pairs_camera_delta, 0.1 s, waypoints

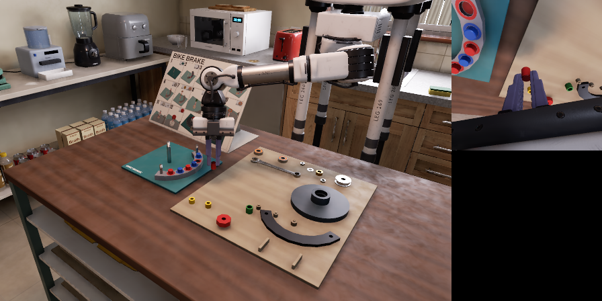R -34 29 920, -2 98 18, 100 1 1, 12. Base. Camera 536, 2 -89 -46

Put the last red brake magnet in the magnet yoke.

position x=-49 y=-38 z=+74 rotation rx=+0.1 ry=+5.1 rz=+3.2 grip=-12
